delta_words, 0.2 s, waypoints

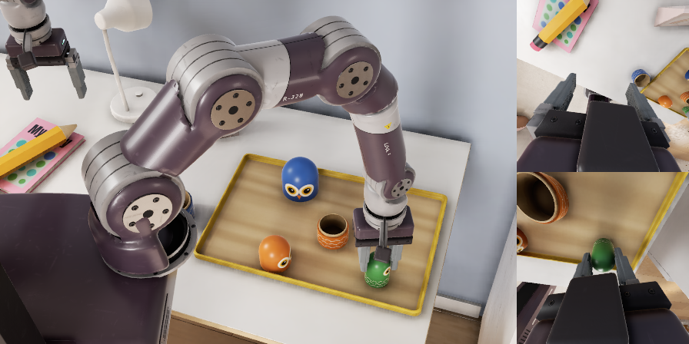R 143 994 713, -2 100 -2, 100 2 3, 43. L -440 777 980, 0 100 0, 100 0 -4, 94. Base. Camera 1053, -5 72 69, 100 7 0

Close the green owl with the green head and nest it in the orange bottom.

R left 6 up 21 away 8 tipaway 0 close 10 L right 0 B500500500
